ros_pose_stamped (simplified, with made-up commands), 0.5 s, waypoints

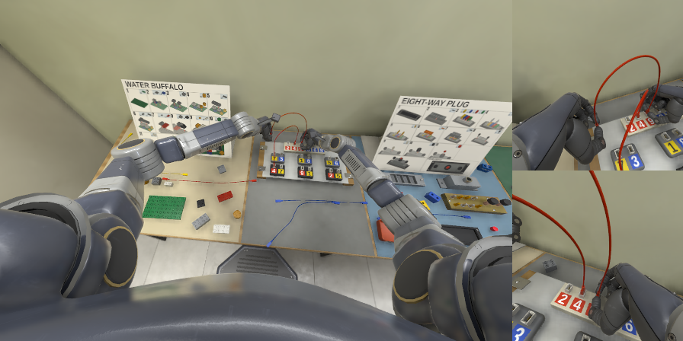R 650 -157 47, 6 46 -88, 100 -1 7, 0, tips 19 35 105, 19 56 108, 6 45 63, -10 43 56, -22 42 51. L 621 -12 126, 3 -45 -89, -100 -6 0, 0, tips 17 -35 107, 19 -55 108, 6 -45 63, -10 -43 56, -22 -42 51. Base. Camera 100 6 730, 49 5 -87, 9 -100 0
right_pose: {position: {x: 0.6503, y: -0.1568, z: 0.0466}, orientation: {x: -0.683, y: -0.689, z: -0.193, w: 0.145}}
right_gripper: {position: 0.0003}
right_thumb: {thumb_x: 0.0191, thumb_y: 0.0349, thumb_z: 0.1053}
right_index: {index_x: 0.0190, index_y: 0.0557, index_z: 0.1078}
right_middle: {middle_x: 0.0064, middle_y: 0.0446, middle_z: 0.0628}
right_ring: {ring_x: -0.0101, ring_y: 0.0430, ring_z: 0.0559}
right_little: {little_x: -0.0218, little_y: 0.0415, little_z: 0.0511}
left_pose: {position: {x: 0.6206, y: -0.0115, z: 0.1259}, orientation: {x: 0.708, y: -0.668, z: 0.169, w: 0.156}}
left_gripper: {position: 0.0001}
left_thumb: {thumb_x: 0.0172, thumb_y: -0.0346, thumb_z: 0.1067}
left_index: {index_x: 0.0188, index_y: -0.0550, index_z: 0.1084}
left_middle: {middle_x: 0.0061, middle_y: -0.0445, middle_z: 0.0628}
left_ring: {ring_x: -0.0100, ring_y: -0.0430, ring_z: 0.0559}
left_little: {little_x: -0.0217, little_y: -0.0417, little_z: 0.0514}
base: {forward: 0.0000, left: 0.0000, turn_left: 0.000}

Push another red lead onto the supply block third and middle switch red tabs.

right_pose: {position: {x: 0.6481, y: -0.1614, z: 0.0708}, orientation: {x: -0.682, y: -0.687, z: -0.204, w: 0.145}}
right_gripper: {position: 0.0174}
right_thumb: {thumb_x: 0.0175, thumb_y: 0.0223, thumb_z: 0.1060}
right_index: {index_x: 0.0163, index_y: 0.0721, index_z: 0.1068}
right_middle: {middle_x: 0.0064, middle_y: 0.0436, middle_z: 0.0678}
right_ring: {ring_x: -0.0101, ring_y: 0.0415, ring_z: 0.0599}
right_little: {little_x: -0.0218, little_y: 0.0405, little_z: 0.0536}
left_pose: {position: {x: 0.6196, y: -0.0118, z: 0.1275}, orientation: {x: 0.708, y: -0.668, z: 0.169, w: 0.156}}
left_gripper: {position: 0.0002}
left_thumb: {thumb_x: 0.0171, thumb_y: -0.0426, thumb_z: 0.1028}
left_index: {index_x: 0.0202, index_y: -0.0463, index_z: 0.1031}
left_middle: {middle_x: 0.0061, middle_y: -0.0446, middle_z: 0.0627}
left_ring: {ring_x: -0.0102, ring_y: -0.0433, ring_z: 0.0556}
left_little: {little_x: -0.0213, little_y: -0.0417, little_z: 0.0514}
